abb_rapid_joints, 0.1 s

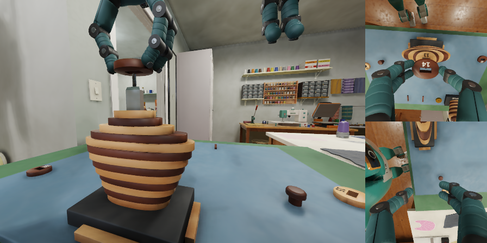R joints 152 70 -91 121 133 -89 94, 325 -119 1138, 1 -1 -100, 96 -27 1, 52, tips 0 -35 145, 12 34 146, -12 34 146. L joints 131 59 -73 112 -60 95 159, 377 72 1106, 0 0 -100, 26 97 0, 49, tips 0 34 145, 12 -31 146, -12 -33 146. Torso joints 433. Base. Head 0 5. Camera 195 0 1034, 100 0 -9, 0 -100 0
T_ROB_R: MoveAbsJ [152.1,70.3,-91.4,120.9,132.8,-88.8,94.1], vmax, fine, tool0;
T_ROB_R: g_MoveTo 51.9;
T_ROB_R: Set_thumb [0.0,-35.2,145.5];
T_ROB_R: Set_index [11.5,34.0,146.4];
T_ROB_R: Set_middle [-11.5,33.7,146.3];
T_ROB_L: MoveAbsJ [130.5,58.6,-73.0,111.6,-59.8,95.2,159.4], vmax, fine, tool0;
T_ROB_L: g_MoveTo 48.6;
T_ROB_L: Set_thumb [0.0,33.6,145.3];
T_ROB_L: Set_index [11.5,-31.3,146.3];
T_ROB_L: Set_middle [-11.5,-33.0,146.5];
Set_torso [432.9];
Set_base [0.0,0.0,0.0];
Set_head [0.0,5.0];

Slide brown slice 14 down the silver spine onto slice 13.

T_ROB_R: g_MoveTo 52.1;
T_ROB_R: Set_thumb [0.0,-35.5,145.5];
T_ROB_R: Set_index [11.5,34.3,146.4];
T_ROB_R: Set_middle [-11.5,34.1,146.4];
T_ROB_L: MoveAbsJ [129.1,58.6,-73.5,113.2,-61.2,93.7,159.9], vmax, fine, tool0;
T_ROB_L: g_MoveTo 34.0;
T_ROB_L: Set_thumb [0.0,20.1,142.4];
T_ROB_L: Set_index [11.5,-22.4,144.4];
T_ROB_L: Set_middle [-11.5,-22.2,144.5];
Set_base [0.0,0.1,0.0];
Set_head [0.0,5.2];
